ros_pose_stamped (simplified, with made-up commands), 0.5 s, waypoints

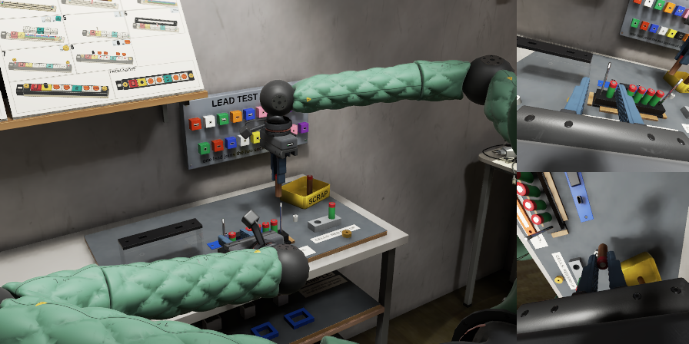R 822 -169 140, 0 0 -100, 98 -19 0, 15. L 695 75 111, 97 -18 -17, -18 -98 0, 41. Camera -70 626 656, 71 -58 -39, -64 -77 -3
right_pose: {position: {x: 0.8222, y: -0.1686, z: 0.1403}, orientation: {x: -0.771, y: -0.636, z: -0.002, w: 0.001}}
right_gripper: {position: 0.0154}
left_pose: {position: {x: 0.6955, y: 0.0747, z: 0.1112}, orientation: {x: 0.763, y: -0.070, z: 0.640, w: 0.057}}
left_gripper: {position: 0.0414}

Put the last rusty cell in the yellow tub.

right_pose: {position: {x: 0.8611, y: -0.2722, z: 0.1226}, orientation: {x: -0.771, y: -0.637, z: -0.004, w: 0.005}}
right_gripper: {position: 0.0078}
left_pose: {position: {x: 0.7066, y: 0.1874, z: 0.1201}, orientation: {x: 0.762, y: -0.069, z: 0.641, w: 0.056}}
